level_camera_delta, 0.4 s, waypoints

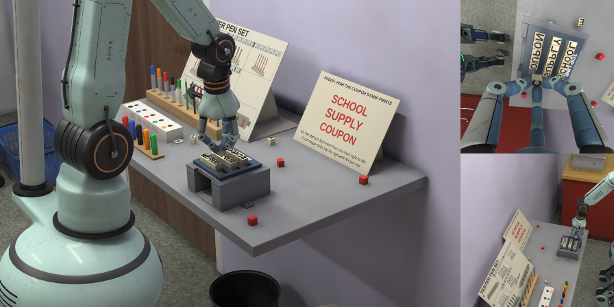R -43 720 1563, 4 99 10, 96 -7 28, 9, tips 0 -18 146, 12 8 146, -4 2 141. Base. Camera 868, -2 43 90, 100 4 0

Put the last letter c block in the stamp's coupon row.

R497525489500519499491t500512494i490485492m502498498
